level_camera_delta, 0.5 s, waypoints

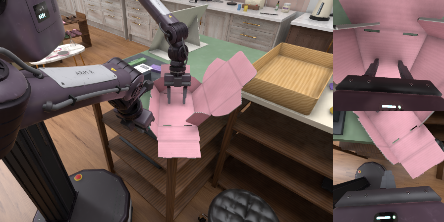R -78 475 515, 13 92 37, 87 8 -49, 0. L 52 527 757, 0 97 -26, 100 0 0, 55. Base. Camera 544, 1 61 79, 100 -1 0

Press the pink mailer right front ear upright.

R546536531501499506500 L499508500500500500501 B500500500
